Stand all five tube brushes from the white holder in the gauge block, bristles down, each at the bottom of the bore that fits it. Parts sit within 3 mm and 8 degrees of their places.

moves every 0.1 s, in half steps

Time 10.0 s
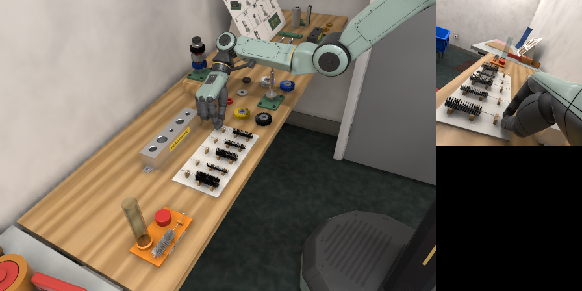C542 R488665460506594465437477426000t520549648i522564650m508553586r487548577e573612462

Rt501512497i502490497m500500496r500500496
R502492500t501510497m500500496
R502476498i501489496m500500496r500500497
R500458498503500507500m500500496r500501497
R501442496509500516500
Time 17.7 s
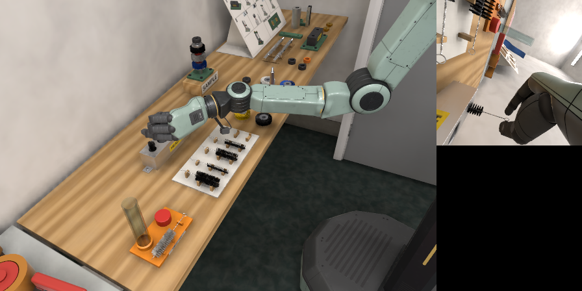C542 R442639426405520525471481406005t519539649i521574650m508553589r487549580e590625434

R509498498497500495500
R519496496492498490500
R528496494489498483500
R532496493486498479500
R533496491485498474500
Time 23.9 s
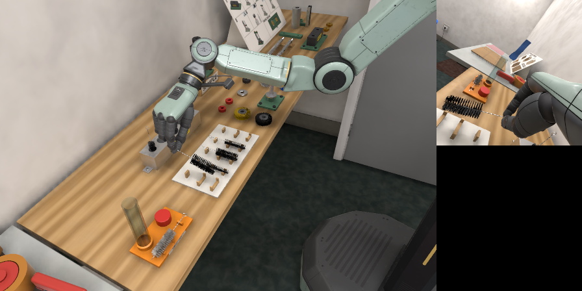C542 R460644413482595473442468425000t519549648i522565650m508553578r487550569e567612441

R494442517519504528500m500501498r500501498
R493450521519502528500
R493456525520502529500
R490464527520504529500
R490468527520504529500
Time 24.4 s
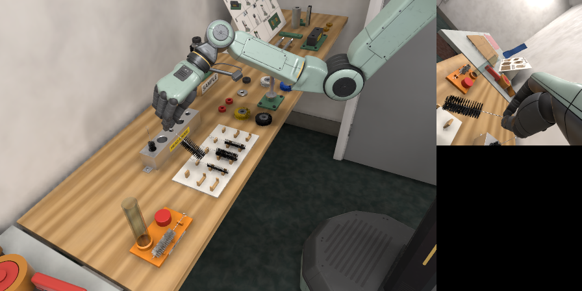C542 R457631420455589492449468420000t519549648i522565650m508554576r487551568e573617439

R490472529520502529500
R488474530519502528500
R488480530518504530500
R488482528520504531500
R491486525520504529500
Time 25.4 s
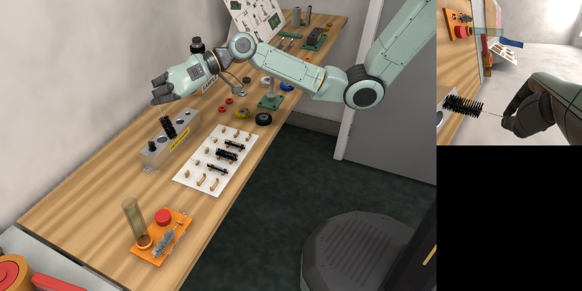C542 R449622435417551523460474412000t519549648i522565650m508554576r487551568e587624437

R492510507520502531500
R493514505520504531500
R496516501517504526500
R500514502512502519500
R502510500508502512500
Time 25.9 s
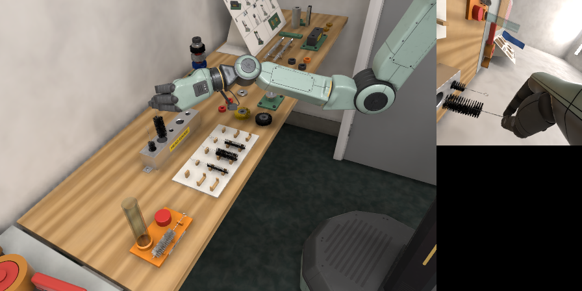C542 R447625437408524532463480409000t519549648i522565650m508554576r487551568e594627436

R500504500
hold
hold
hold
R500504502
R500510502500498502500
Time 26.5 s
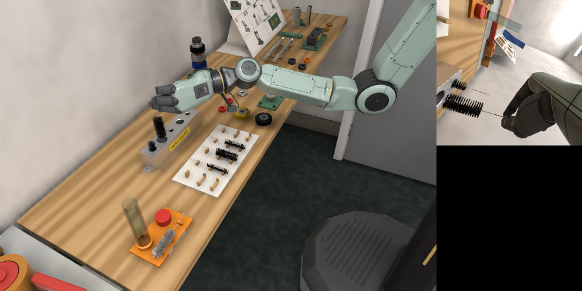C542 R447625437408522533463480409000t519549648i522565650m508554576r487551568e594627435

R500514502
R500516500
R500520500
R500520500
R502524500
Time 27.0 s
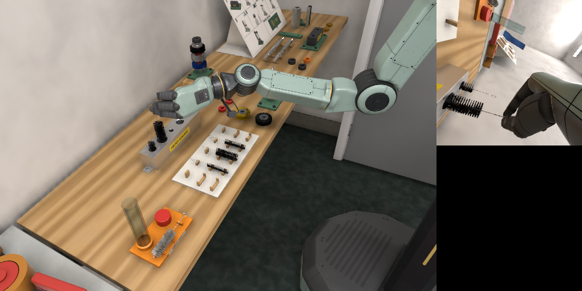C542 R447630437408521532464480409000t519549648i522565650m508554576r487551568e595627435

R502528500
R500528500
R500526500
R500522500
R500518500
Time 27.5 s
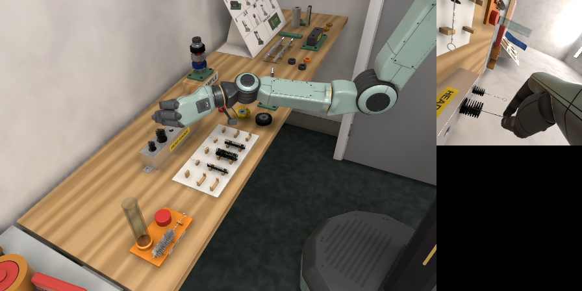C542 R447637437408521532464480409000t519549648i522565650m508554576r487551568e595627435

R500510500
R500508500
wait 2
Rt502506498i501494498r500501500
Rt500502499i500498499r500501500
R502500498t500499500i500501500r500499500
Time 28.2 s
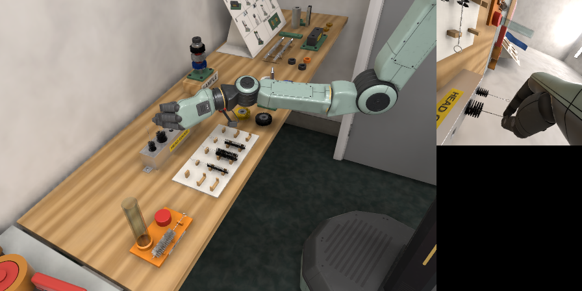C542 R447639437408521532464480409000t519549648i522565650m508554576r487552568e595627435

Rr500499500
Rt500499500i500501500
Rt500499500i500501500
Rt500497500i499503500
Rt500493500i499506500m500499503r500499503
Rm500498505r500499506
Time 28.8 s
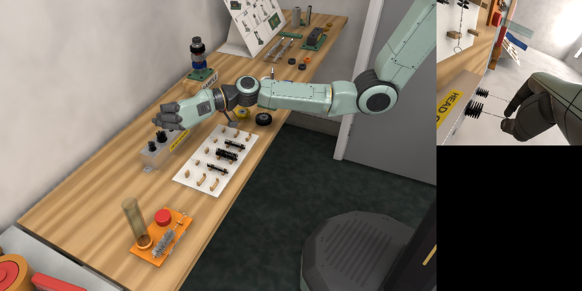C542 R447639437408521532464480409000t519543648i521570650m508553578r487550569e595627435

R500500500m500499509r500499506
Rt501498501r500499507
Rm500501505r500499506
Rt501499500m500500503
Rm500500503r500500502
Rr500500501
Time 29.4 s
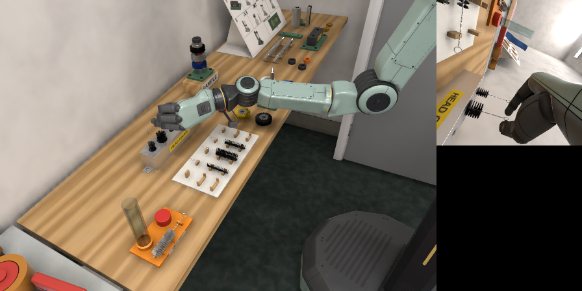C542 R447639437408521532464480409004t520539648i521573650m508552588r487549579e595627435

R502500500m500500502
R509498498497500495500
R515498495494500491500
R522496492491500486500
R529494490490500479500
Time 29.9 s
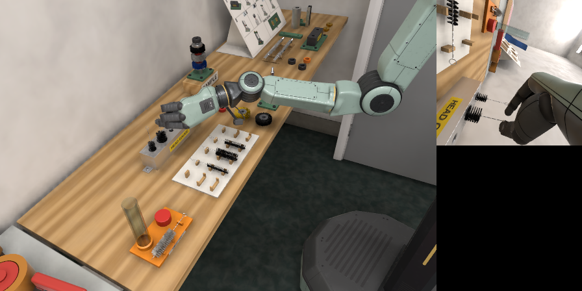C542 R451639435410531530462478410004t520539648i521573650m508552589r487548579e598628435

R533494489489502475500
R533496489486502470500
R529498488484502468500
R525500487484502468500
R519504486482502468500
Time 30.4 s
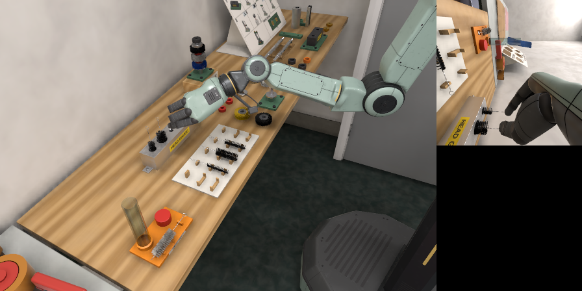C542 R460640431423559526454478414004t520539648i521573650m508552589r487548579e599628434

R515506485482502468500
R513510486484500468500
R513512486484500468500
R509514488482502468500
R506514489484502468500
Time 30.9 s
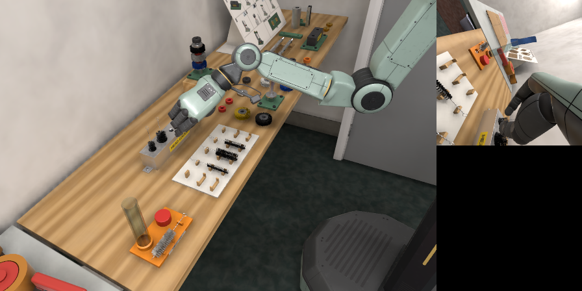C542 R464644427445582515447479418004t520539648i521573650m508552589r487548579e592626435

R504518491484500468500
R504520493482500468500
R503520497484500468500
R500520498484500468500
R500520498484502468500
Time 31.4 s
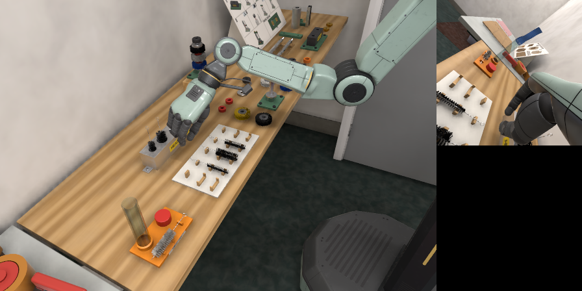C542 R466650425472596501441484421004t520539648i521573650m508552589r487548579e580621438

R498520500484502468500
R498520502484502468500
R496520501484500468500
R496520501484500468500
R495518503484502470500
